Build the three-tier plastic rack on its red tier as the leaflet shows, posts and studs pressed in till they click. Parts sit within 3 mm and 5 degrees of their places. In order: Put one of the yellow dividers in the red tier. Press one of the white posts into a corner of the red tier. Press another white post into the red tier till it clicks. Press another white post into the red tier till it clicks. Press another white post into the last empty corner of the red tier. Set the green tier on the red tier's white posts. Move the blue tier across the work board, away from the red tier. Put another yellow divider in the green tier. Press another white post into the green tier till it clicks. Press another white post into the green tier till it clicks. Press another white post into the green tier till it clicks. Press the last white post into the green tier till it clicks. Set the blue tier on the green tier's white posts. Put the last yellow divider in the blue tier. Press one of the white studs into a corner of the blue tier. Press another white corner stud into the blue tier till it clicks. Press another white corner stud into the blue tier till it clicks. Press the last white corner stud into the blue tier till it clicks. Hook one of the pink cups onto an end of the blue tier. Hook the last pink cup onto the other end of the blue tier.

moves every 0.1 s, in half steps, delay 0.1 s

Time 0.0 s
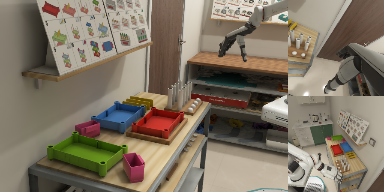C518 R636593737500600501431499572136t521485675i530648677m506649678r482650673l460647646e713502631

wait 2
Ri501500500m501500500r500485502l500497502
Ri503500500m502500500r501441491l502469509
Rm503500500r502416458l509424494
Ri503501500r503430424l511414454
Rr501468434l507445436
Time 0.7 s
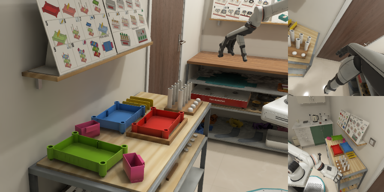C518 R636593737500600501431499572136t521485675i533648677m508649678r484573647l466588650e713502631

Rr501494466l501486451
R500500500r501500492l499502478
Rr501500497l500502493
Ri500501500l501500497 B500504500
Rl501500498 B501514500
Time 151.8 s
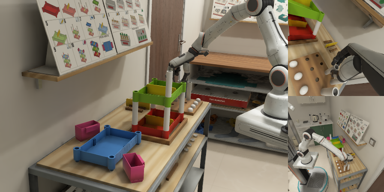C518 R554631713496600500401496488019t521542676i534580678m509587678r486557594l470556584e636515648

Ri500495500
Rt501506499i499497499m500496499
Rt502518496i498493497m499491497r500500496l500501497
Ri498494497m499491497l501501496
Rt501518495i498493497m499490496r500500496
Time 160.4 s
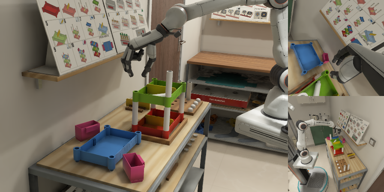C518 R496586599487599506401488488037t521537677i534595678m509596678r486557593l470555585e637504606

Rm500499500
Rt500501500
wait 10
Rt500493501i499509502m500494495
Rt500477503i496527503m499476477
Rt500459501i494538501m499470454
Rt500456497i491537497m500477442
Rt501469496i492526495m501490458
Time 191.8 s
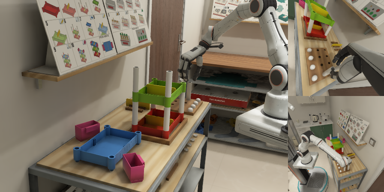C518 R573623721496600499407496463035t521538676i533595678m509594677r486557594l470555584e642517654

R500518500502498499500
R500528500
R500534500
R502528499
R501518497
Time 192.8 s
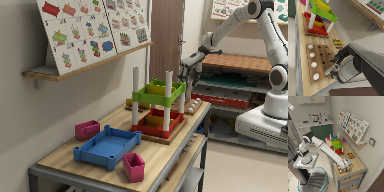C518 R573632722496600499407496462035t521538676i533595678m509594677r486557594l470555584e640519657

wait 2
Rt500503500i500496500m500496500
hold
Ri500496500m500496500
Rt500503500i500495500m500496500
Rm500496500
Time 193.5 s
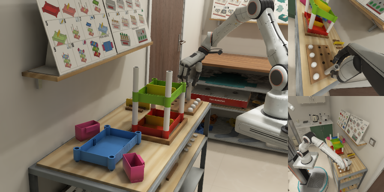C518 R573632722496600499407496462028t522541676i533590678m509590677r486557594l470555584e640519657

Rt500503500i500495500m500496500
Rt500503500i500495500m500496500
Ri500495500m500496500
Rt499498500i500495500m500501500
Ri500495500m500501500
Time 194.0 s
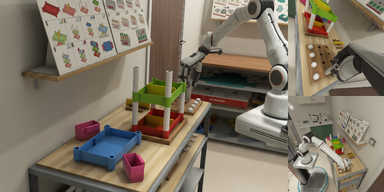C518 R573632722496600499407496462019t522543676i533583678m509585678r486557594l470555584e640519657

Rt500507499i500497499m500497499
Rt502520495i499494497m500491497r500501496l500501497
Rr500500496l501500496
Rt502519495i498492497m500491497r500500496l501501496
R501490497t502521493i498490496m499489495r500500496l501501496
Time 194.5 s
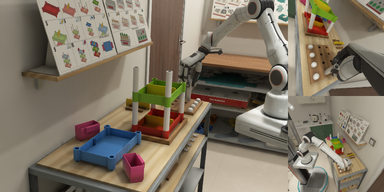C518 R573632722496600499407496462015t521546676i534582678m509584678r486557590l470556581e640519657

R502478499t503523493i498488496m499488495r500500496
R499466492t503525492i498487495m499486494r500501496l500501497
R497458478r500501496l500501497
R490450455t503525491r500501496l500501497
R485444433
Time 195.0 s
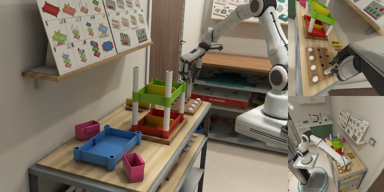C518 R572624719496600500407496463014t522547676i534580677m509584678r486558584l470558576e641516653

R481440420t503527491i496487496m499485494r499501497l500501497
R483444421t503530489i496485495m499484493
R484450425t504533488i496483494m499482492r499502498l500501498
R482450424t504533487
R482448420r500502499
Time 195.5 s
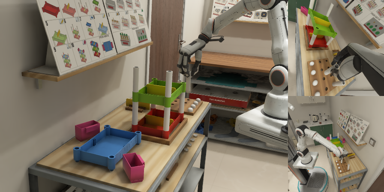C518 R567610698496600500407497463013t522547676i534580678m508583678r485559580l469559573e645507635

R481444414
R479442410
R480442412
R479440410
R479440410
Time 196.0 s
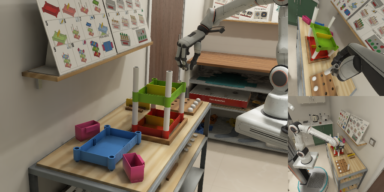C518 R561595675496600500407497463013t522547676i534580678m508583678r486561580l469559572e653501617

R480444412
R477444411
R479448414
R483454421
R485464435496500501500
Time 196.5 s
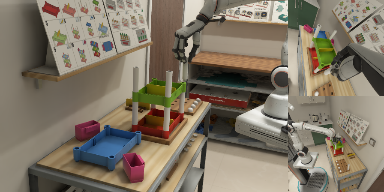C518 R554580650496600500407497463013t522547676i534580678m508583678r486561580l469559572e664500605

R489476453
R493494473
R498508488t503530489i496485494m500483492r500501499
R501512497t502522493i497488496m500487494
hold
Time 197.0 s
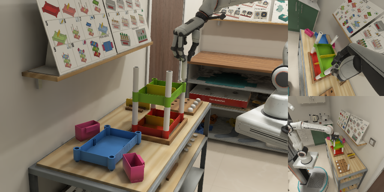C518 R552577641496600499407496463013t522547676i534580678m508583678r486561580l469559572e668500602

hold
hold
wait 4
R503500503
hold
hold
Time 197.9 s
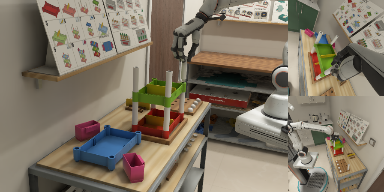C518 R552578641496600499407496463014t522546676i534580678m508583678r486561579l469559572e668500602

hold
R504502499501500502500
R506504498499500504500
R506506498
R502508499
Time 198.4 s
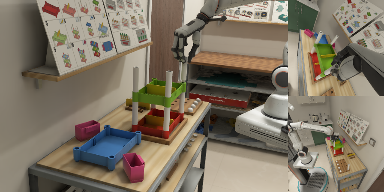C518 R552579641494600498407494463014t522546676i534580678m508583678r486561579l469559572e668500602

R500510500
R503512501
hold
R503502501
hold
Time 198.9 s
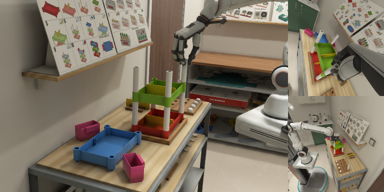C518 R552581641494600498407494463014t522546676i534580678m508583678r486561579l469559572e668500602

hold
R502498499
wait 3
R503504501t501523493i497488495
R503512501
R502518499
R500518500
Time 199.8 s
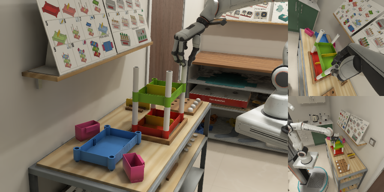C518 R552583641494600498407494463014t522546676i533580678m508583678r486561579l469559572e668500602

R503524501t502527491i497487495m500486493
R503528501500500500500t503531488i497486494m500485493
Rt504534487i497485494m500484493
hold
R503514501
R503504501
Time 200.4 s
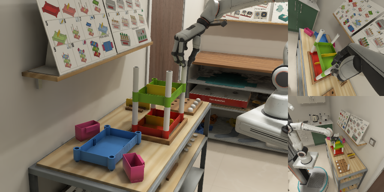C518 R552584641493600499407493463013t522547676i534580677m509583677r486561579l469559572e668500602

R500502500
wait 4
R503502501t501517494i498492497m500491496
R503500501t500499500i500499500m500499500
Ri500501500m500501500
R502496499t500499500i500502500m500502500
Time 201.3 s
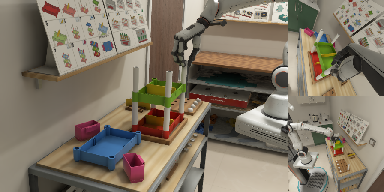C518 R552583641493600499407493463016t522545676i534580678m509584678r486561579l469559572e668500602

R502486499t500499500i500502500m500502500
R501472502t500498500i500502500m500502500
R502460512t500492500i500512500m500509500r500498505l501498504
R501456529500502500500m500508500l500498504
R499470557499504498500t499496500i499509500r500497510l501497508
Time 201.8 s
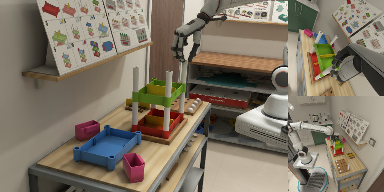C518 R552577643493600499407493463029t522539676i534589678m509591678r486560582l469558574e669500601

R502492584499506498500t499500500r500499506l500499505
R504520596499508498500r500500505l500500505
R505540595499508498500t500501500r500500503l500500502
R506554591502508499500r500500503l501500502
R509560587502508499500l501500502
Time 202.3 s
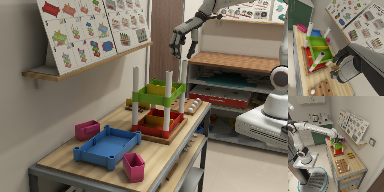C518 R553580665495600498405494469035t521538676i533595678m509594678r486558591l469556582e659500609

R510562589502508499500r500499502l501500502
R510558589504508499500
R510556589504510499500l500499501
R510554589502510499500
R508554590503508501500
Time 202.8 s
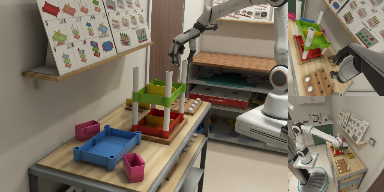C518 R556596690496600498403496477035t521538676i533595678m509594678r486557593l470556584e649503623

R508556590503508501500
R509556592502508499500
R508554590502508499500
R508554584504508501500
R509554579504508501500
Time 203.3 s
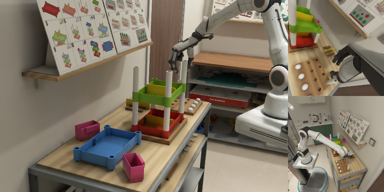C518 R558611715496600498401496484035t521538676i533595678m509594678r486557593l469555584e641510642

R507544561503506501500
R504536545503506501500
R502528525
R502522506
R502512499
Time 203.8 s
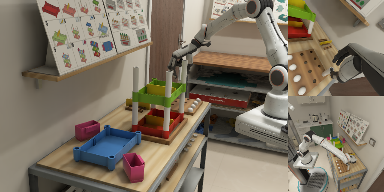C518 R559622728496600499401496488035t521538676i533595678m509594678r486557593l469555584e638518654

hold
R499498498502500499500
hold
R501498497
hold
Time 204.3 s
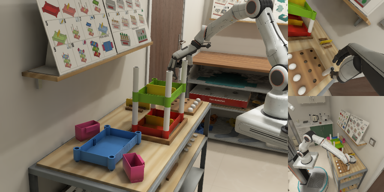C518 R559623728496600500401496488035t521538676i533595678m509594678r486557593l469555584e637518654

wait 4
R501498497
hold
hold
hold
R502506499
R502518499
R504530499
R504534499
R501528497
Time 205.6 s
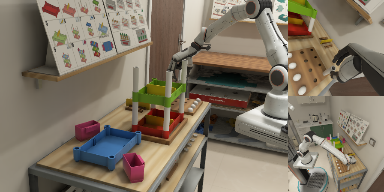C518 R559627728496600500401496488035t521538676i533595678m509594678r486557593l469555584e637519655

R501518497
R501508497
R502502499
hold
hold
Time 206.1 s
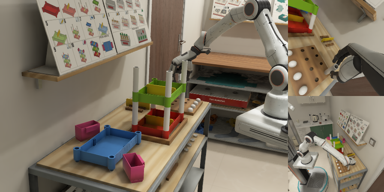C518 R559632728496600500401496488035t521538676i533595678m509594678r486557593l469555584e636520656

hold
Rt500504500i500495500m500495500
hold
Rt500504500i500495500m500495500
Rt500504500i500495500m500495500
Ri500495500m500495500
Rt500503500i500495500m500495500
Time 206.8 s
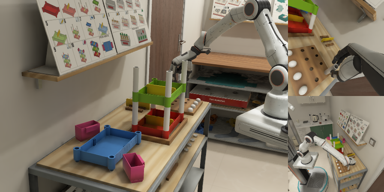C518 R559632728496600500401496488024t522543676i533589678m509588678r486557593l469555584e636520657

Rt500504500i500495500m500495500
Rt500499500i500495500m500500499
Rt500505499i500497499m500497499l501500500
Rt501519494i498492497m500491496r500501497l501501497
Rt503527491i498490496m500488495r500500496l501501496
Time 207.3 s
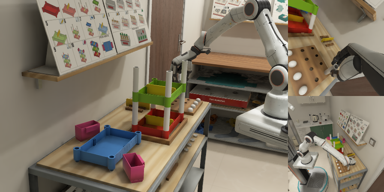C518 R559632728496600500401496488019t521543677i534583678m509584678r486557593l469555584e636520656

Rt502522493i498491496m500490495r500500496
R501490497t502524493i498489496m499488495r500500496l501501496
R501478497r500500496
R498466492t502524492r500500496l501501497
R492458482t502523492r499501496l500501497
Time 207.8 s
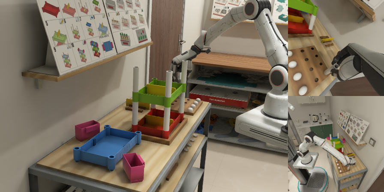C518 R559630728496600500401496488015t522547676i534583678m509583678r486557587l470557578e636520656

R481450462
R470442440r500501496l500501497
R465442429t503526491i497486495m499486494r500501496l500501497
R462444428t503529489i497485494m499485492
R462446428t504533487i497483493m499483491r499502498
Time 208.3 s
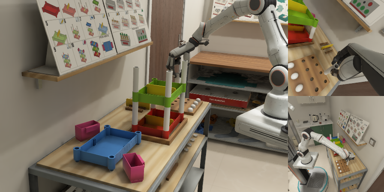C518 R553616716496600500401496488015t522547676i534583678m508583678r486558582l470559574e638513645

R460444427m500483492l500500499
R459444425r499502499
R457442419t503532487
R458442421
R458442423
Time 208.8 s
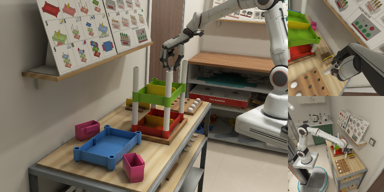C518 R541601696496600500401496488014t522547676i534583678m509583678r485560579l469559572e640506631

R458442423
R457440419498500501500
R457442419
R458444421
R459448425
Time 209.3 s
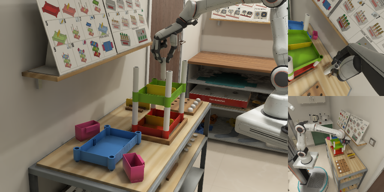C518 R528586674496600500401497488014t522547676i534583677m509583678r485560579l469559572e643503621

R463454432
R471466442
R480476458
R488492475
R497506490
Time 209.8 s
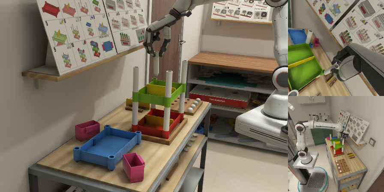C518 R518575657497600500401497488014t522547676i534583677m509583678r485560579l469559572e643503617

R502512499
hold
hold
R504498499
hold
hold
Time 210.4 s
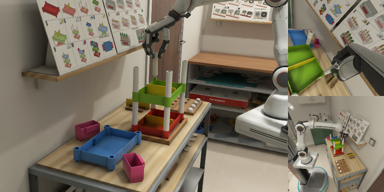C518 R517577656496600499401496488014t522547676i534583677m509583678r485561579l469559572e642503617

hold
hold
R503498501
R505498503
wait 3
R506502498502500506500
R510506497503500510500
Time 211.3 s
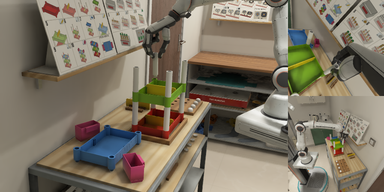C518 R517577656496600499401496488014t522547676i534583677m509583678r485561579l469559572e643503617

R510506499502500508500
R504506501
R503510501
R502512499
Rt502531488i496484494m499482491
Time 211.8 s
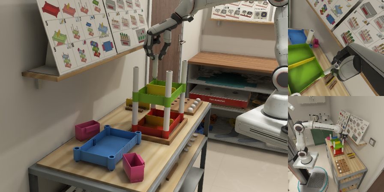C518 R518580656491600501401492488014t522547676i534583677m509583678r485561579l469559572e645502615

hold
R504498501
hold
hold
hold
R502504499
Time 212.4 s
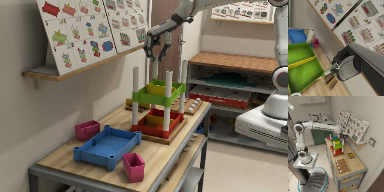C518 R518581656491600501401492488014t522547676i534583678m509583678r485561579l469559572e645502615

R502510499
R504516499
R504518501
R504522501
R503526501
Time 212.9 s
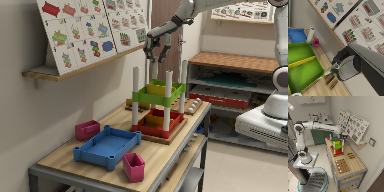C518 R518583656491600501401491488014t522547676i534583678m509583677r485561579l469559572e645502616

Rt503533488m499484493
hold
R504512499
R504502499
R504502499
R504502499
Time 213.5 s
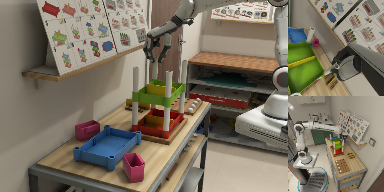C518 R518583656491600501401491488014t522548676i534583678m509583678r485561579l469559572e645502616

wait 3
Rt501517494i498492497m499491496
R504500499t500500499i500499500m500499500
Rt500499500i500501500m500501500
R502496499t500499500i500502500m501502500
R504488499t500499500i500502500m500502500
R506476498t500498500i500502500m500502500
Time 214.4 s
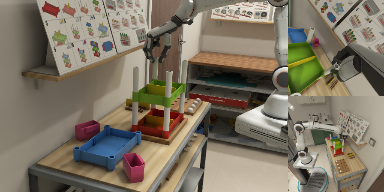C518 R518583656491600501401492488019t522545676i534585678m509585678r485561579l469559572e645502616

R515458495t500492500i500509500m500509499r500500504l501498504
R529446491t500493500m500510499r500498505
R537448486t500496500m500508499r500497510l501497508
R539460485m500502500l500499505
R532472488m500498501r500500505l501499503
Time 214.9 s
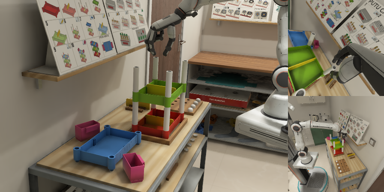C518 R523572654491600501401491488036t522538676i534594678m509596677r486558585l469557577e651501612

R521480493r500500503l501500502
Rt499500501r500500503l501500502
Rr500500503l501500502
Rr500500502l500500503
hold
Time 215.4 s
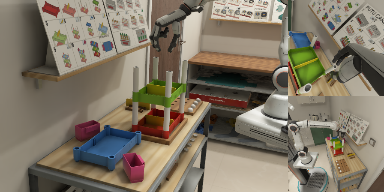C518 R527568652491600501401491488035t521538677i534594678m509595678r486558592l470556582e655500610

R504498499i500501500
Rt500490502i501515501m500506500r500500502l501500501
Rt500461501i500543496m500527499r499503521l501498509
Rt499433489i499571481m499563488r495536556l499508540
Rt498430477i497570471m497577474r494593559l492557562
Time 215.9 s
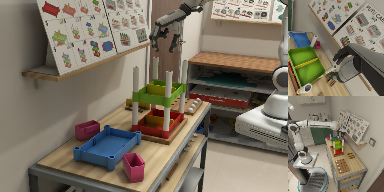C518 R527568651491600501401492488062t521525679i535612679m509604678r486557599l470555587e655500610

Rt499450475i496544475m497554476r495614528l485615530
R503498501t500473480i497520485m498524485r501584497l486609493
Rt502489489m499511491l492565467
Rt502496495r502517490l500519480
Rt501499498l502507491
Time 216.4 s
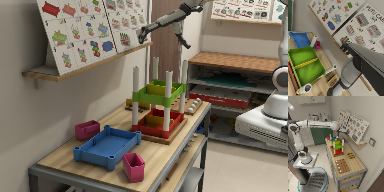C518 R527568652491600501401491488136t520448651i530684648m506680652r482676649l454673624e655500610

R501498497t500502501i500498503m500498503r500501502l504496505
R496498487502504499500t500509506i500492509m500491510r500490511l504489513
R490498470502506499500t500511511i500488512m500488512r500488512
R479498442500510500500t500512511i500487512m500488511r500487511l502489511
R468500420499516498500t500510508i500487511m500488511r500488510l501495505
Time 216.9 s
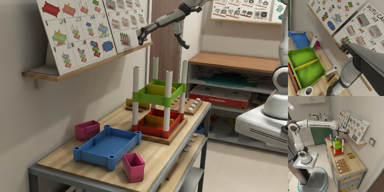C518 R526568648492600502401492490136t521455655i530677656m506677657r482676654l459669629e655500609

R464500407501518497500t500511507i500490509m500490509r500495504l501494505
R462498403502518499500i500495504m500495504r500496504
R461498399500520500500t500505503i500497502m500497502
R462498401498520501500t500497499i500497501
R463502398498520501500t500501500i500492503m500495501
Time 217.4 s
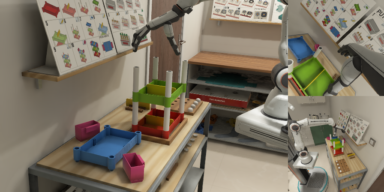C518 R515568624495600503400495508136t521470667i530664667m506664668r482665663l460660636e653501608

R466502400499520498500t500495497i500500501m500499500
R467504397499520498500t500502501m500501500
R469510397497520499500t500508503i499500500m500500501
R473526404497518499500t500503501i500501499m500501500
R476542413497514499500
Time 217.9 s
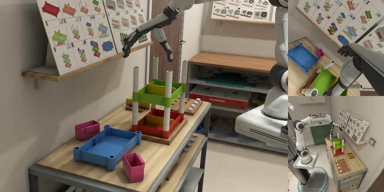C518 R505570596498600503404497528136t521470667i530662669m506663669r482664664l460661636e642502603

R475564428498510501500t500497499
R470578445498506501500
R464590455497504499500
R460590460
R459588463498502501500
